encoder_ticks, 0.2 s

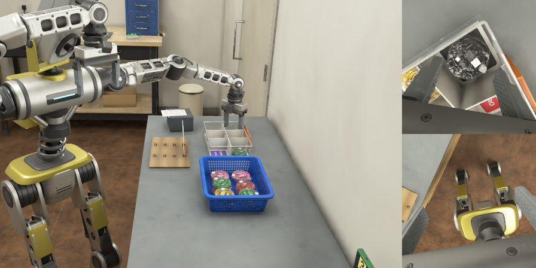R joints 140 11 -89 92 -40 97 -95, 278 22 419, 0 0 -100, 0 -100 0, 110. L joints 13 91 -45 37 -63 72 -143, 200 765 57, 0 1 -100, 100 8 0, 65. Torso joints 447. Base. Camera 1290 -627 805, -62 67 -41, 72 69 4
3642,2174,1030,3099,1591,3151,966,110,2200,3084,1535,2473,1326,2865,422,65,447,0,0,2048

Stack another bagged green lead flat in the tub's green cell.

3642,2174,1030,3100,1591,3151,966,110,2195,3160,1520,2552,1366,2880,457,65,447,0,0,2048
